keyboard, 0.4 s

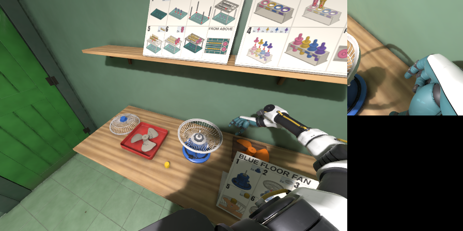R 382 538 517, -58 80 -11, -13 5 99, 44, tips 15 6 124, 15 88 126, 6 43 74, -10 41 66, -21 39 59. Base. Camera 704, 0 63 77, 100 0 0

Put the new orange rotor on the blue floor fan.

> d50 f44 s24 i1 e3 l2 x1
